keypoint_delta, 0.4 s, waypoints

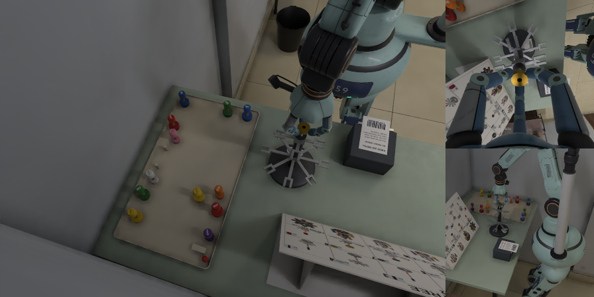R 150 660 385, 0 100 1, 89 -1 45, 24, tips 0 -21 147, 17 10 147, -17 10 147. Base. Camera 1677, -6 89 45, 100 7 0

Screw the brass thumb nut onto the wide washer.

R500513500514499507486499493t500506498i491496496m508495497 B500500500
